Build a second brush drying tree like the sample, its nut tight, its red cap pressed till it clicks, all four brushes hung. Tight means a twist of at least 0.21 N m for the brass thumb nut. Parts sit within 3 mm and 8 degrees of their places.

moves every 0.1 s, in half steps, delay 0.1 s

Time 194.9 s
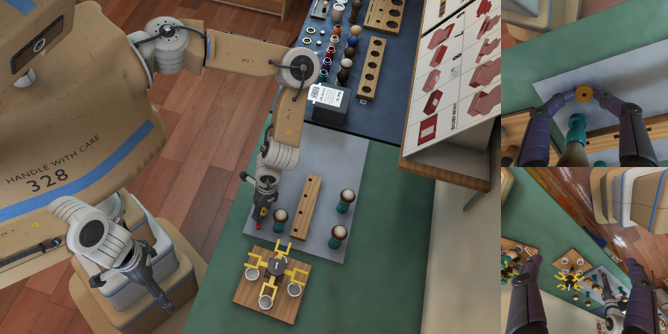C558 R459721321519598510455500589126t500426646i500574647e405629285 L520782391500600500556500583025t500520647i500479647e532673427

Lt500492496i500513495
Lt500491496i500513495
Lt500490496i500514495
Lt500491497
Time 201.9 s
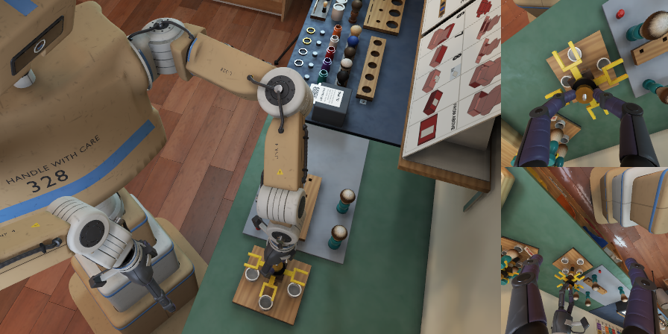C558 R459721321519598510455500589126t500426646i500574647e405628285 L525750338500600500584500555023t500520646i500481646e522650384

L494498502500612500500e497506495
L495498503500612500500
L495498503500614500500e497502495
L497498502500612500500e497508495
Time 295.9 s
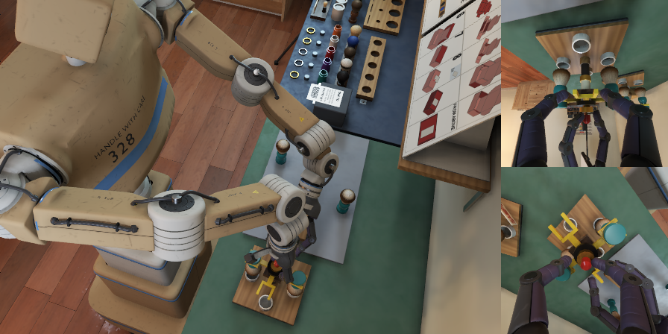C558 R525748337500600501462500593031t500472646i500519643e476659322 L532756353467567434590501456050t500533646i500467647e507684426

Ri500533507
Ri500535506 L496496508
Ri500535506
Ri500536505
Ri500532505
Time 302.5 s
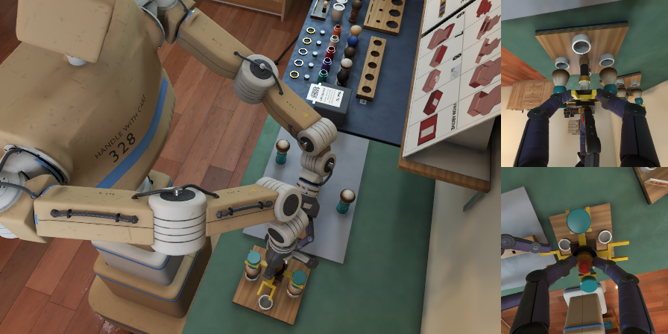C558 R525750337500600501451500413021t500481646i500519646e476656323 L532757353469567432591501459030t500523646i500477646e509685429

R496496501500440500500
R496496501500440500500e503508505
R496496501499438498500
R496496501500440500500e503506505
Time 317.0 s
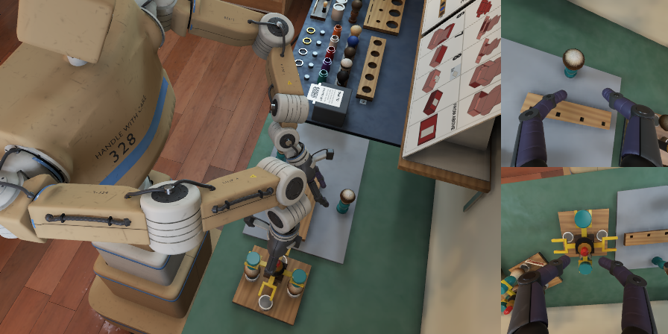C558 R525736338500600499545501589044t500470646i500530646e475650321 L563760396561578482488487402055t500536646i500465646e520681460

L513504516524510482500
R496498501 L506500508513504491500
hold
hold
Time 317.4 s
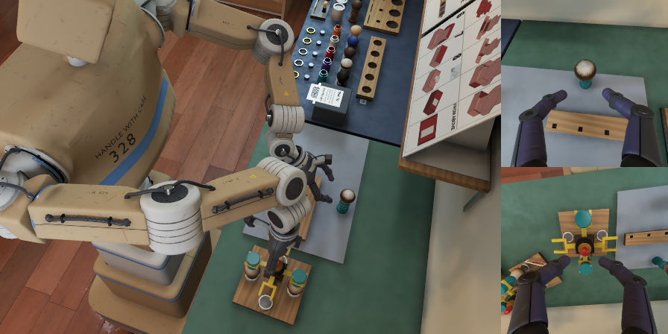C558 R525736338500600499545501589044t500470646i500530646e475651321 L565761399566574488482500402055t500536646i500465646e519681457

hold
hold
L497498499
R496498498 L499500498
hold
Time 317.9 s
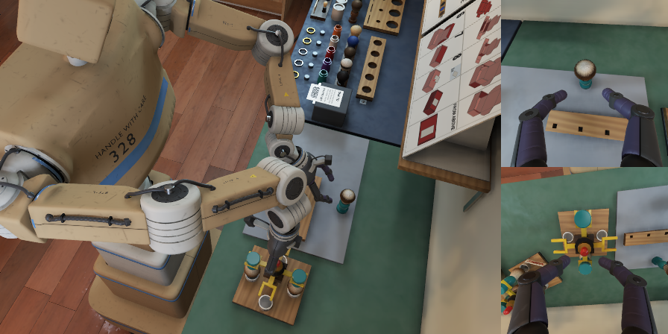C558 R525736338500600499545501589044t500470646i500530646e475651321 L565761398566574488482500402055t500536646i500465646e519681456

hold
hold
L497496499
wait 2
L509512496
L524528493
L535540491
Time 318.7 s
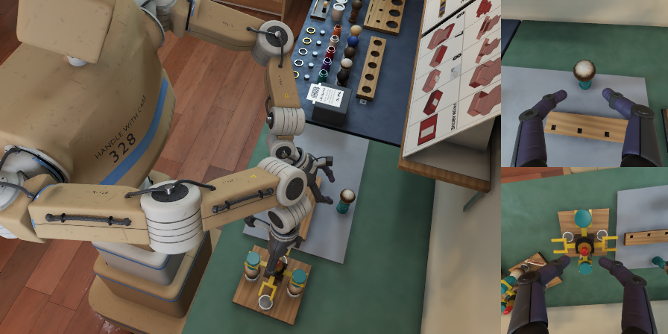C558 R525736338500600499545501589044t500470646i500530646e475651322 L568765398566574489483500402055t500536646i500465646e519682454

L539544491
L532536491
L523526495
L517520496
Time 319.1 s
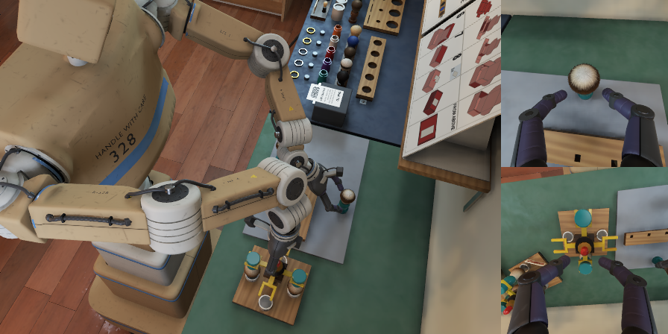C558 R525736338500600499545501589044t500470646i500530646e475651321 L575773396566575489483500401055t500536646i500465646e516687448

L512516497
L508506497
hold
hold
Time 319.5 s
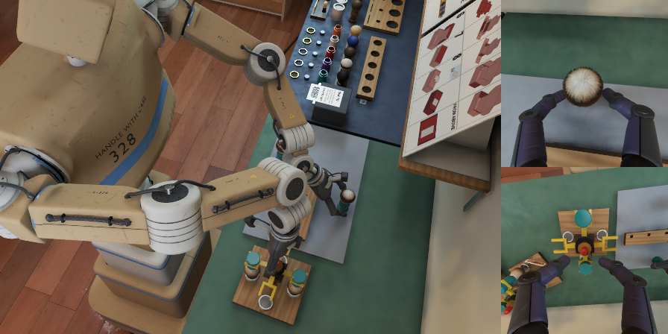C558 R525736338500600499545501589044t500470646i500530646e475651321 L579776395566574488482500402055t500536646i500465646e515689446

hold
hold
hold
L497496502
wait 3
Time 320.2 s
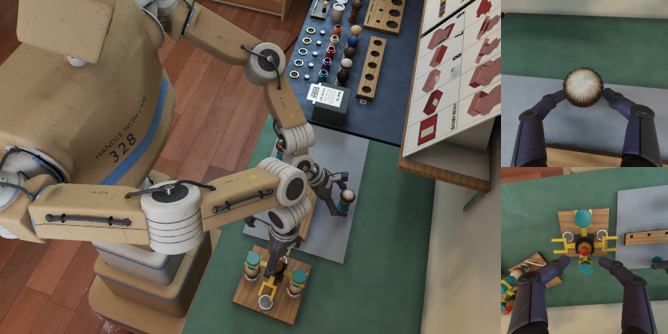C558 R525736338500600499545501589044t500470646i500530646e475651321 L578776395566574488482500402055t500536646i500465646e515689446

Rt500498500i500502500 Lt500495500i500505500
hold
Lt500495500i500505500
Lt500494500i500505500
Lt500494500i500505500
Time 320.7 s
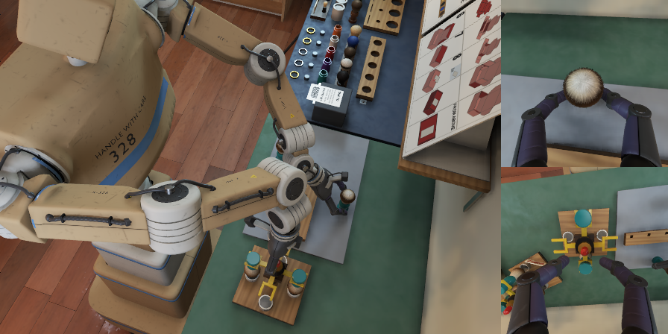C558 R525736338500600499545501589047t500468646i500531646e475651321 L578776395566574488482500402044t500530646i500470647e515689446

Lt500494500i500505500
Lt500494500i500505500
Lt500494500i500505500
Lt500494500i500505500
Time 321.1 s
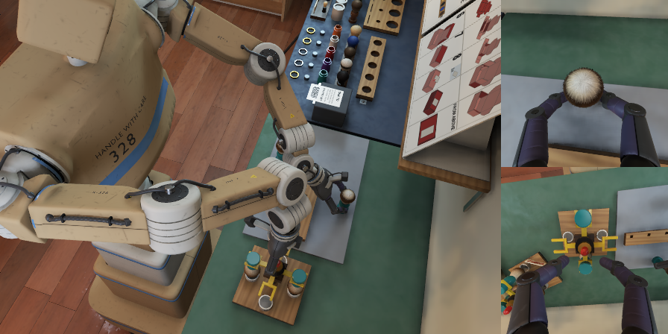C558 R525736338500600499545501589047t500468646i500532646e475651321 L578776395566574488482500402030t500522646i500476647e515689446

Lt500499500i500501500
Lt500496498i500506498
Lt500493497i500511497
Lt500491497i500514496
hold
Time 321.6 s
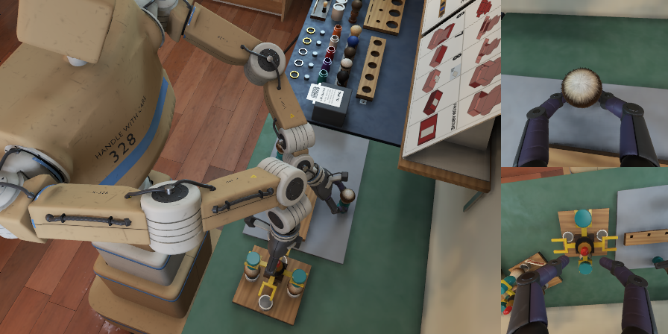C558 R525736338500600499545501589047t500468646i500532646e475651321 L578776395566574488482500402028t500521646i500477646e515689446

Lt500491497
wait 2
R489488502512510497500 L497474502
R483478507526520492500 L494452502497498499500
R478470510539530491500 L477440494482496498500
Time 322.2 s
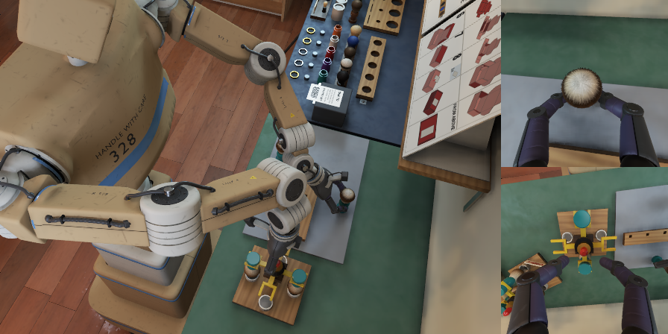C558 R524735339502600505549495587047t500468646i500532646e473650312 L578773396566574488483500402027t500521646i500477646e517686449

R474464512549536491500 L458438487463494495500
R474456515558540493500 L443438483448492494500
R475456517563540497500 L434440479437492496500
R475458517563538501500 L428442478432494502500
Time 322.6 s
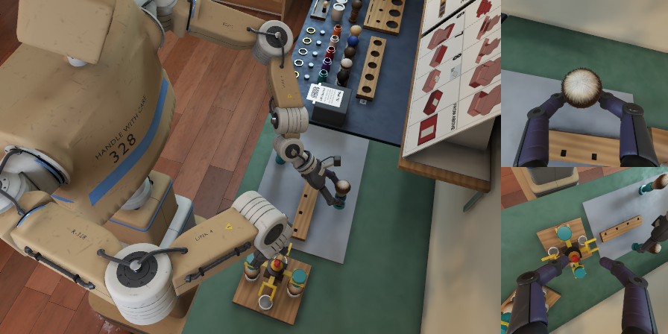C558 R520727342514591538569463563048t500468646i500532646e461657287 L569760392570565470487471405027t500521646i500477646e519682466

R476458518564536506500 L427442476431496505500
R476458518566532509500 L427442476432500506500
R478460517567528511500e432564452 L427444476433502511500e483536535
R477462515565524512500 L430442477432504514500e474556537
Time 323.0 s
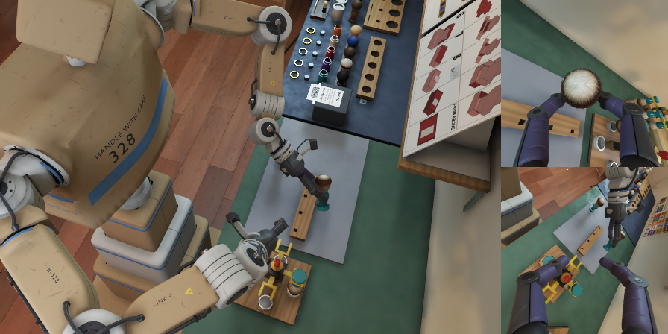C558 R515718347524566571583447520048t500468646i500532646e446671273 L553747386568547444492428431027t500520646i500477646e518685476

R479466516558520512500 L434442479432506514500
R484474513545514511500 L434442479433510515500
R488482511534508508500 L432442478434512517500
R494490506 L431444476437516520500
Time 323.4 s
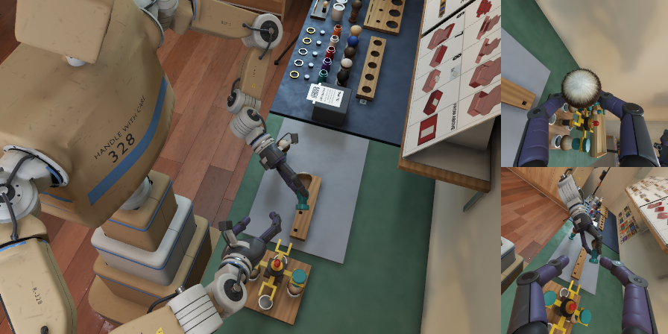C558 R512711350530539587588453490048t500468646i500532646e436680269 L538735380560523423501404472027t500520646i500477647e512695481

R498496504507500500500 L429442475439520524500e483532497
L434444476443522523500e487524492
R497496502 L441450479449524521500e488522489
L451462484463520517500
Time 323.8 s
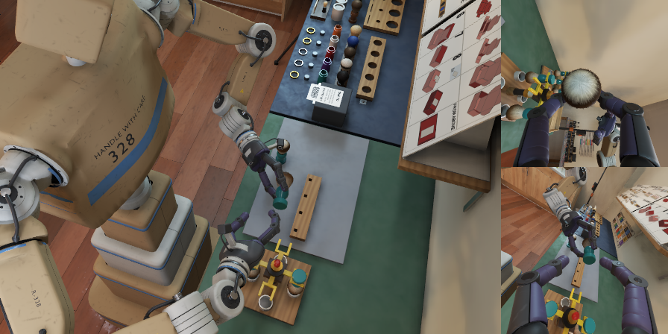C558 R512710350531534589588455487048t500468646i500532646e436681269 L523721373544493411520403517027t500520646i500477647e509701480

L466474489476514511500
R498498501 L485486496486506504500
hold
L497498502
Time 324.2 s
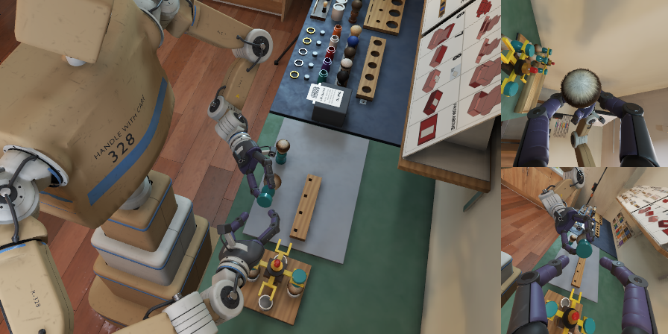C558 R512710350531534589588455487048t500468646i500532646e436681269 L518718372539485409526407527027t500520646i500477647e508703479

L497498502500502500500
hold
hold
Li500514496
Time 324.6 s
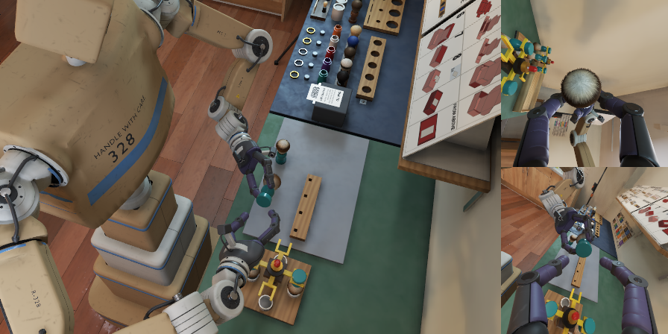C558 R512710350531534589588455487048t500468646i500532646e436681269 L518718372539485409527407526027t500520646i500477647e508703479

hold
R499498503
R501498504 L499498503
hold
R498496504
L498496501
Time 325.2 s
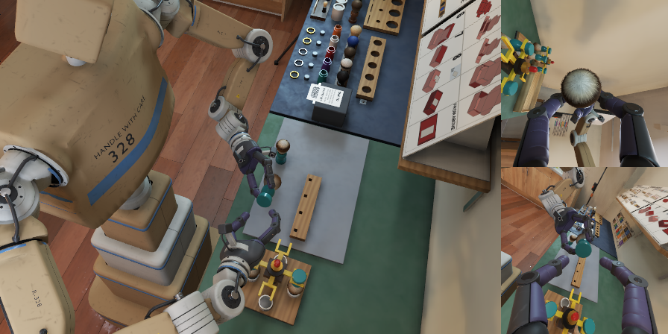C558 R512710351531534589588455487048t500468646i500532646e436682270 L518718372539485409527407526027t500520646i500477647e508703479

hold
hold
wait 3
R503504519498500501500
R507510536498502501500
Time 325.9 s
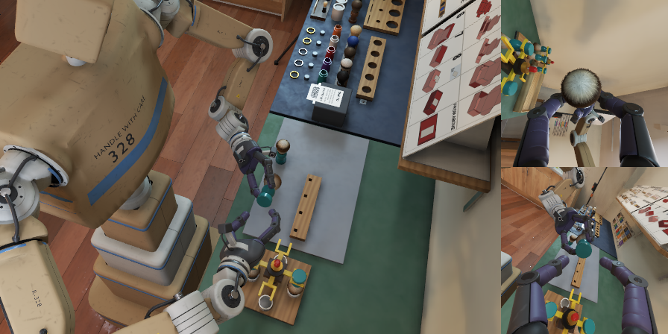C558 R512711352530534589588455487048t500468646i500532646e437682270 L518718372539485409526407526027t500520646i500477647e508703479

R510512541497502499500
R509512539496502501500
R507510532
R504506524500500500500
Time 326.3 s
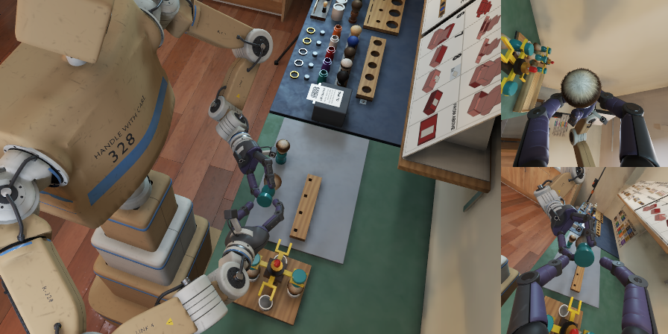C558 R515714360531536588588455487048t500468646i500532646e442684274 L518718372539485409527407526027t500520646i500477647e508703479

R502502513
hold
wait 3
Rt500505500i500496500
hold
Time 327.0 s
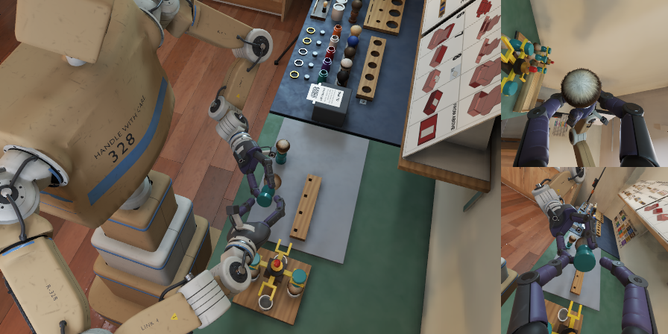C558 R515714362531536588588455487047t500468646i500532646e443685275 L518718372539485409527407526027t500520646i500477647e508703479

Rt500505500i500496500
Rt500505500i500496500
Rt500505500i500496500
Rt500505500i500496500
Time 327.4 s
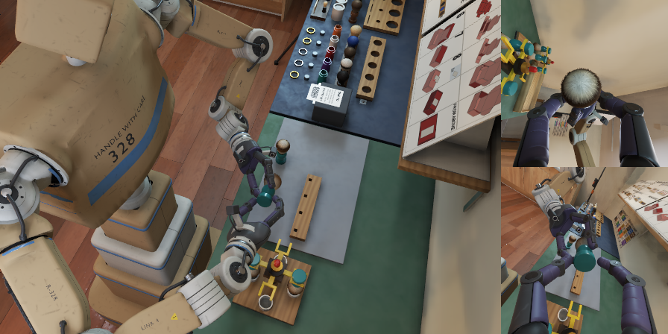C558 R515714362531536588588455487034t500475646i500526646e443685275 L518718372539485409527407526027t500520646i500477647e508703479

Rt500505500i500496500
Rt500504499i500495499
Rt500511496i500483495
Rt500519492i500472489 Lt500492498i500514495
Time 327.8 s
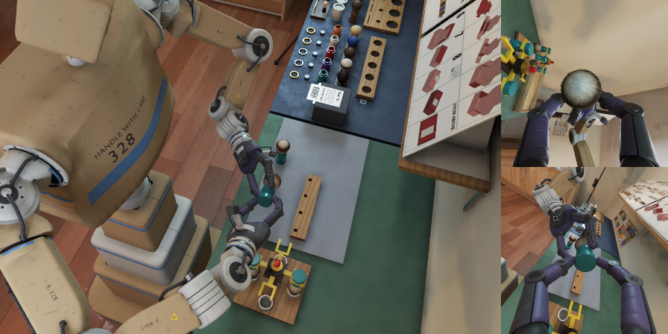C558 R515714362531536588588455487031t500477646i500525646e443685275 L518718372539485409527407526027t500520646i500477647e508703479

Rt500521491i500469486
Rt500522491i500468486
hold
hold
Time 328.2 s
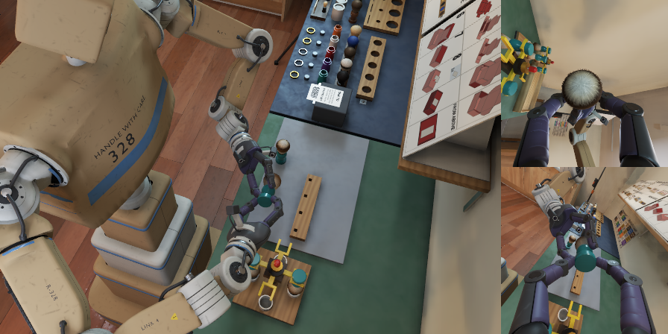C558 R515714362531536588588455487028t500479646i500523646e443685275 L518718372539485409527407526027t500521646i500477646e508703479

Rt500528487i500460479 Lt500496499i500507498
Rt500529485i500458477 Lt500499500i500500501
Rt500530485 Lt500502500i500498500
Lt500504500i500496500
Lt500512499i500490499
Lt500514500i500486500
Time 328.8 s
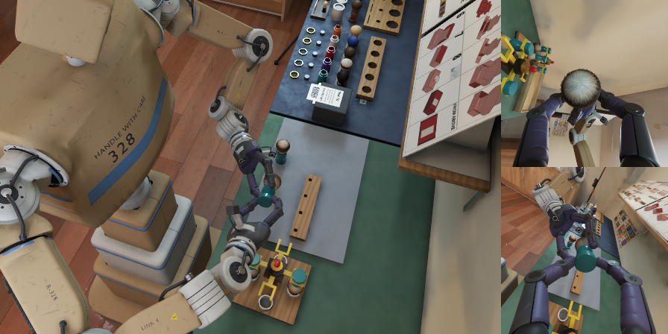C558 R515714362531536588588455487028t500479645i500523646e443685275 L518718372539485409527407526034t500524646i500474647e508703479

Li500491500
Li500496500
Lt500501500
hold
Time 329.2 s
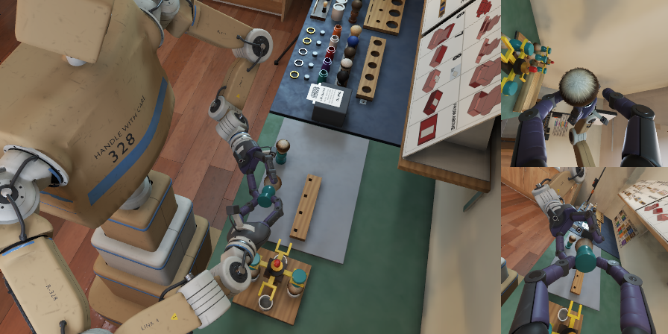C558 R515714362531536588588455487028t500479645i500523646e443685275 L518718372539485409527407526056t500537646i500464647e508703479

R493494490498500501500 L493500512
R488488472495502503500 L485502532
R487490451486504512500 L477508556504498499500
R491498436471506524500 L475518579514494496500e475496574
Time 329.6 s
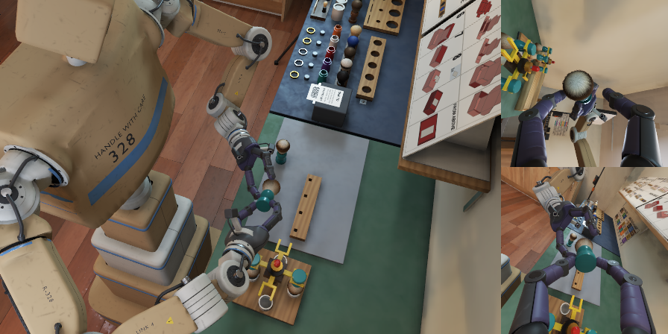C558 R514713355531542585590458488028t500479645i500523646e440682272 L516719378539487409526407525056t500537646i500464647e506703485

R498504432460510534500 L484524588528490488500e474484584
R502510434455514537500 L498532580545486485500e476472580
R502512434452516536500 L509538571558486483500e483462569
R501514432449518536500 L514538568564490481500e490454554
